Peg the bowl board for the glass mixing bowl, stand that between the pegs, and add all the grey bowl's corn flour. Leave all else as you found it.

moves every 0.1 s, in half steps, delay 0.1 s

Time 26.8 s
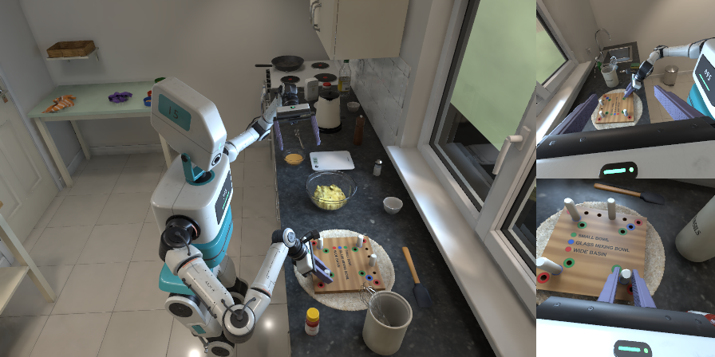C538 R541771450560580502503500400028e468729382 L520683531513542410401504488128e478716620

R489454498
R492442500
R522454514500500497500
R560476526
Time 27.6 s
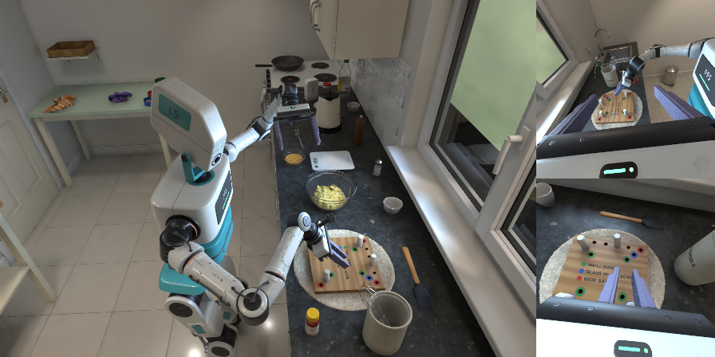C538 R561759458563577502503500400028e480723394 L520683531513543410401504488128e479715620

R591500536500500492500
R583498533
R562500523500500494500
R541500515
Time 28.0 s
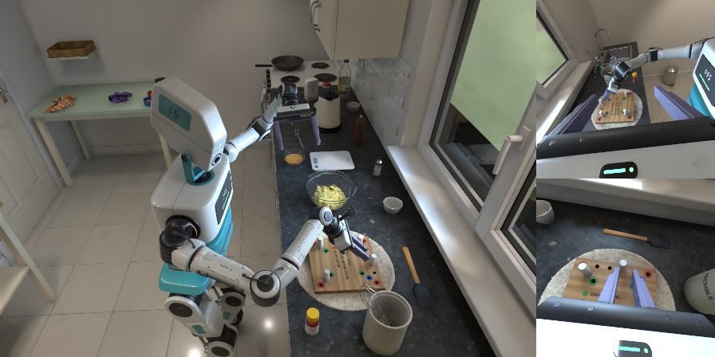C538 R579759465566575501502500400028e487722407 L520683531513543410401504488128e479715620

R520500507501500496500
hold
hold
hold
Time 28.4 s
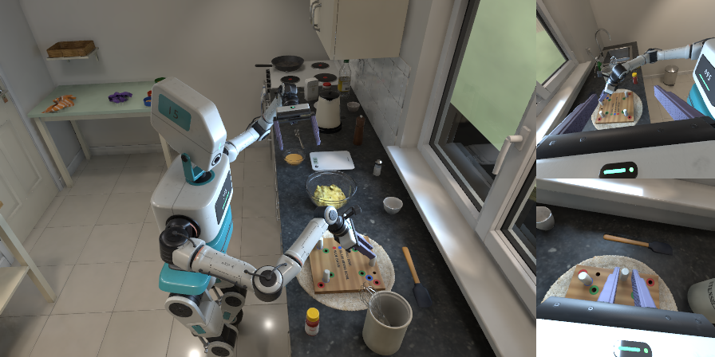C538 R581759466567574502502500400028e488722408 L520683531513542410401504488128e478716620

hold
R506514500
R514528499
R521540500
R523544502
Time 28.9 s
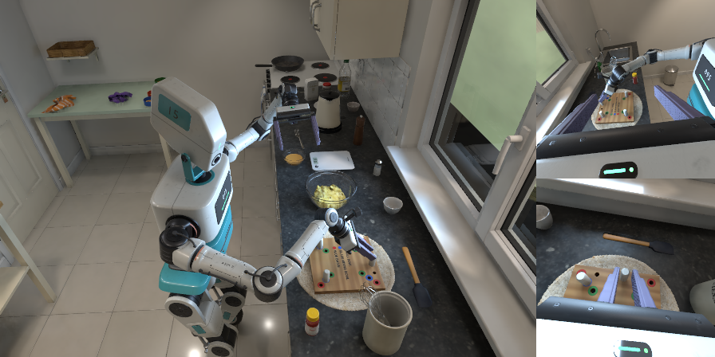C538 R583764466567574502502500400028e488725410 L520683531513542410401504488128e478716620

R517540499
R511530499
R506514500
hold
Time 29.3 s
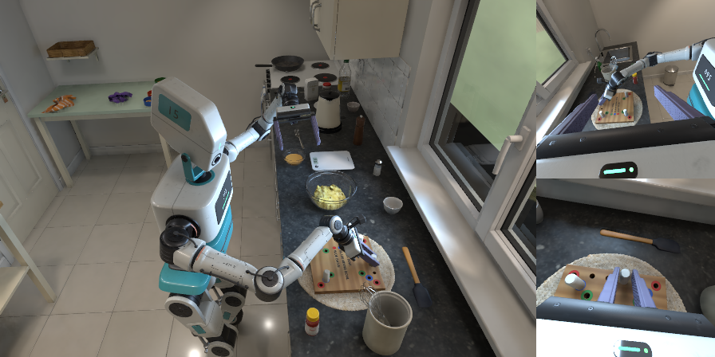C538 R587771466567574502502500400028e488727412 L520683531513543410401504488128e478715620

R500500500
R500500500500500500472
hold
hold
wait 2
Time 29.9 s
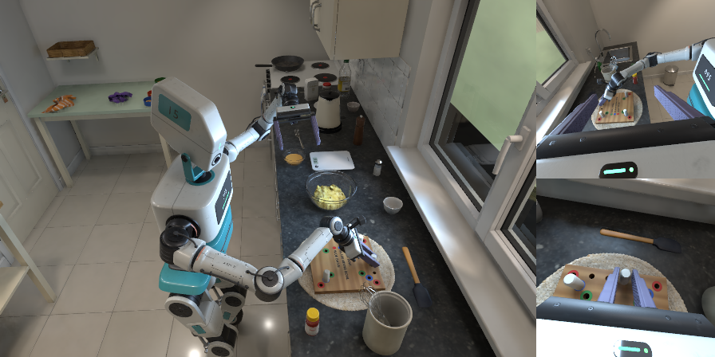C538 R587771466567574502503500400021e488727412 L520683531513542410401504488128e478716620

hold
R500498500
R500486500
R498472496
R493468481
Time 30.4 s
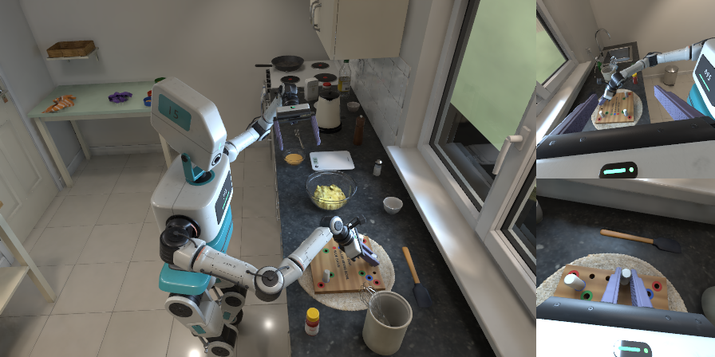C538 R587769466567574502503500400020e488726412 L520683531513542410401504488128e478716620

R486472461
R478482443
R476492436
R481506449
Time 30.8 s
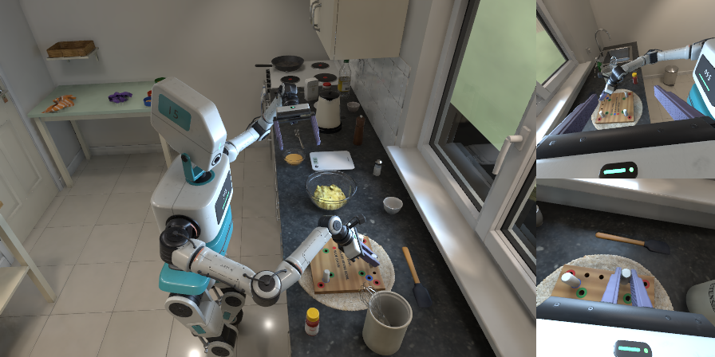C538 R583764456567574502502500400020e484725401 L520683531513542410401504488128e478716620

R488514471
R497510489
hold
R500500500
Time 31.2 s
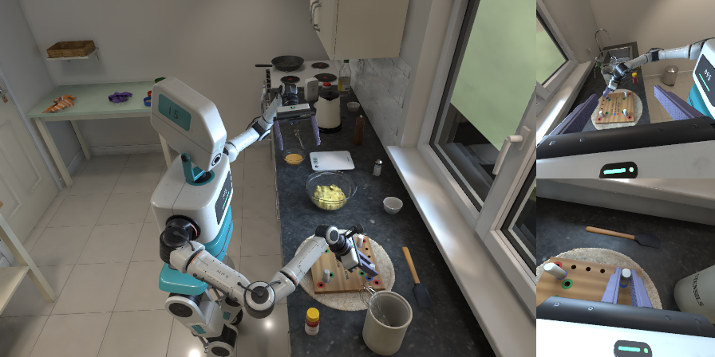C538 R581766451567574502503500400020e482726398 L520683531513542410401504488128e478716620

hold
hold
R500504500
R500510500
R500512500
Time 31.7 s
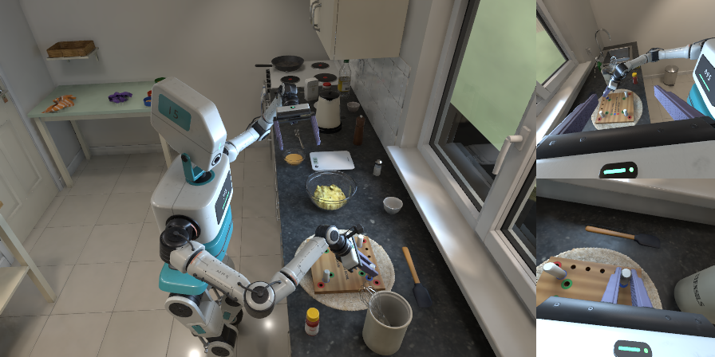C538 R581767451567574502502500400020e482726398 L520683531513542410401504488128e478716620

R499512501
R499512501
R500514500
hold
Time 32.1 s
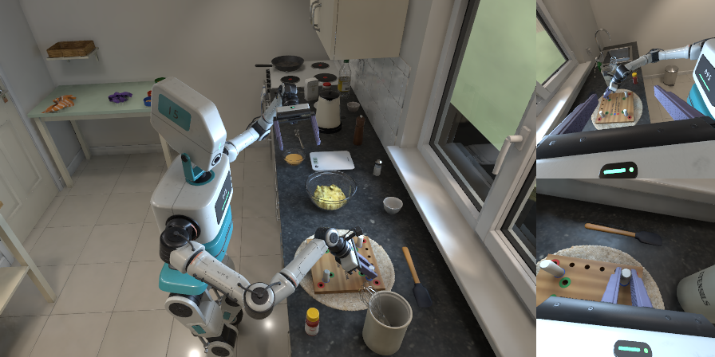C538 R581770451567574502502500400020e481728398 L520683531513542410401504488128e478716620

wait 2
R500500500
L501502501500500500495
R500504500 L508510509502496504500
R500506500 L515520522502490510482
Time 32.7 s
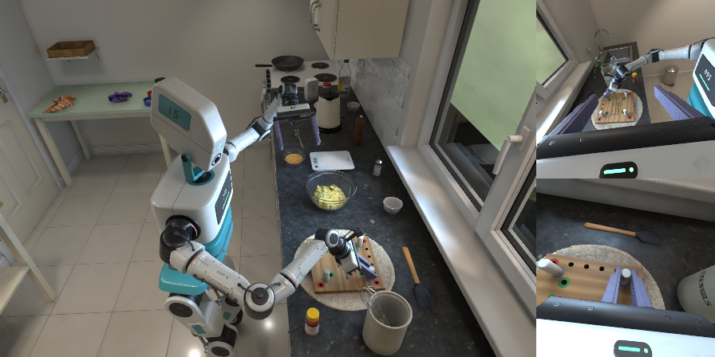C538 R581770451567574502503500400020e481728398 L520683531513543410401504488128e478716621

R500508500 L528538541505482518500
R500508500500500500510 L539552559507474525465
R500506500500500500507 L548564569507470528500
R500502500 L553570576507466531485
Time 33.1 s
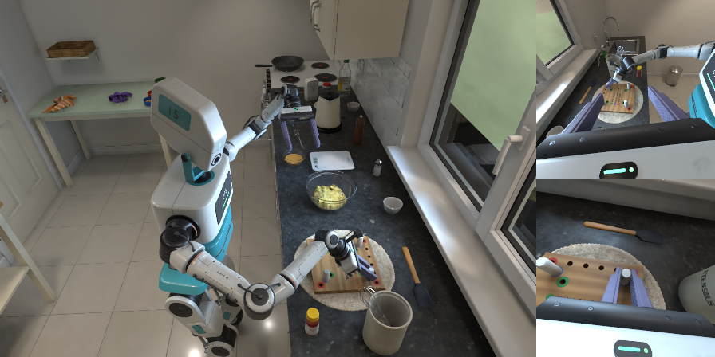C538 R581771451567574502503500400020e481729398 L527693541520549415405490472093e469715626

R496488499 L551570578510466533500
R492472500 L550568576510466533487
R487446499 L547568574509466532500
R482430500e502462489 L541568574509464532489
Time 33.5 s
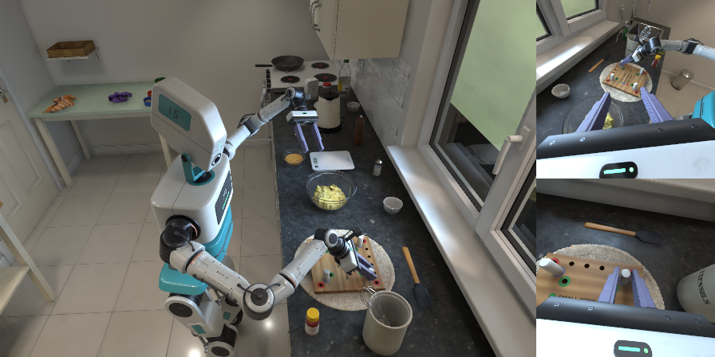C538 R580767451567574502503500400027e481726397 L539708558527560424420470448065e464714628

R476422494 L535564574510464531500
R467420489503500500500 L531562573512464532493
R449424476507500498500 L527560569512464532500
R430432462508500497503 L521558567510464531500
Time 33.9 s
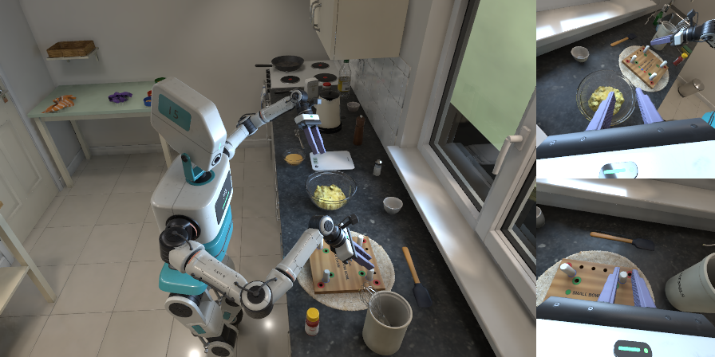C538 R573750449568574503503502400027e478719390 L546722574529572437446458427047e464715628

R416436452511500497500 L509552565512462529500
R412438448513502498500 L501548562512462529500
R411440447511502497500 L496546558510464528500
R409440449508502497504 L496552553510466528497
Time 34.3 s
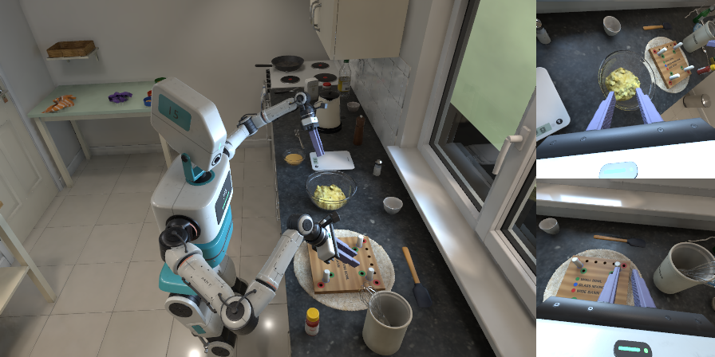C538 R555736439570571508502510401030e463716375 L548734588528582450479455413047e464714628

R411438450505504494500 L501562535510470522497
R411436450501504493500 L507570517508476518497
R409438451495506490500 L509558502505486510500
R411438453491508489500e422466468 L508538494
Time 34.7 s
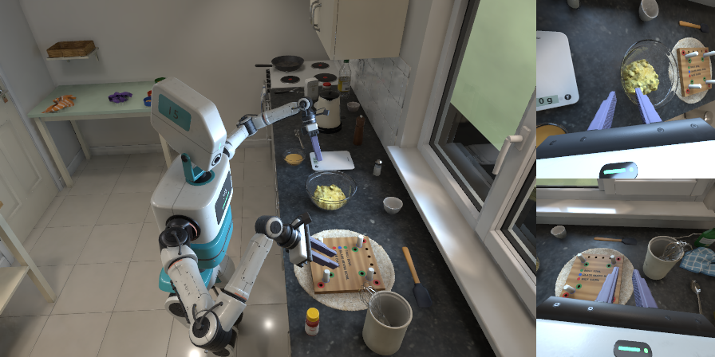C538 R535722428575566508500512401031e446711365 L549747595523589461504459409044e464716628

R417440458488508489500e435470477 L504518496
R426448463487508488500e444478485 L500506497500500500500
R446462473487506491500
R466474484491504495500 L501500499
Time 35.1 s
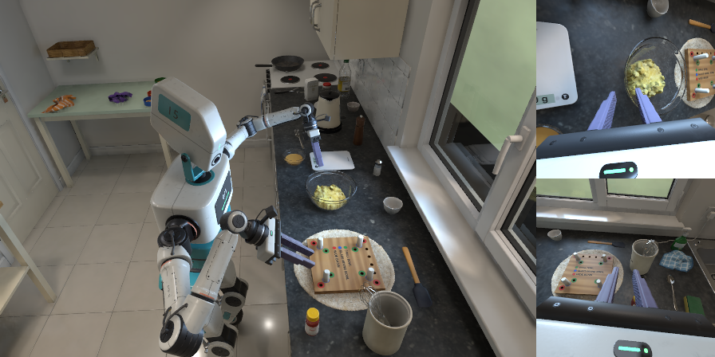C538 R517710419581559498495503400031e433706361 L549751594523589461505459409044e464716628

R485488492496502499500
R496496496
hold
hold
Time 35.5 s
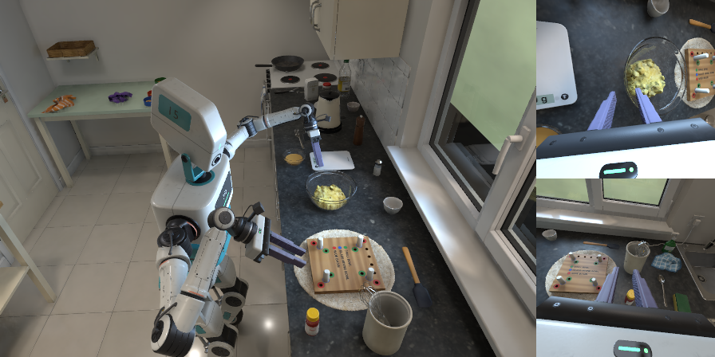C538 R514707418582557495494500400031e432705361 L550751594523589461505459409044e464716628

L507508498
L512518495
L515536486
L516550479
